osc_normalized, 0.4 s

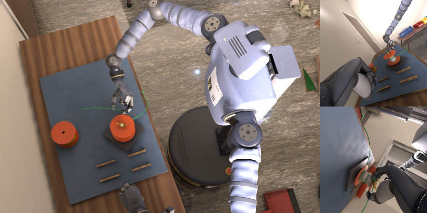R 514 -65 908, 50 79 -35, -86 49 -15, 37, tips 15 21 124, 24 73 125, 6 73 125, -10 40 66, -22 39 60. L 499 305 981, 17 -47 -87, -30 81 -50, 0, tips 21 -45 81, 17 -48 124, 6 -43 75, -10 -40 66, -23 -38 60. Base. Camera 429 506 2355, -7 -36 -93, -99 15 1

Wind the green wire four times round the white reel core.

[-0.020, -0.155, 0.015, 0.000, 0.000, 0.000, 0.23, 0.000, 0.000, 0.000, 0.000, 0.000, 0.000, 0.000, 0.000, 0.000, 0.000, 0.000, 0.000, 0.000, 0.000, 0.000, 0.000, 0.000, 0.000, 0.000, 0.000, 0.000, 1.00, 0.000, 0.000, 0.000, 0.000, 0.000, 0.000, 0.000, 0.000, 0.000, 0.000, 0.000, 0.000, 0.000, 0.000, 0.000, 0.000, 0.000, 0.000]
